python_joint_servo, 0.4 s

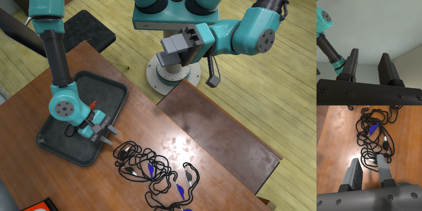R joints 10 51 78 -141 -39 -114, 817 -188 281, 36 62 -70, 92 -37 14, 30. L joints -8 29 97 111 58 136, 650 2 564, 49 -84 23, 1 26 96, 40. Camera 900 29 907, -33 -9 -94, -10 99 -6
right.servo_j([0.167, 0.894, 1.362, -2.456, -0.679, -1.985])
right.gripper.move(0.030)
left.servo_j([-0.146, 0.515, 1.699, 1.939, 1.008, 2.381])
left.gripper.move(0.040)

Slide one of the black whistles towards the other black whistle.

finish()
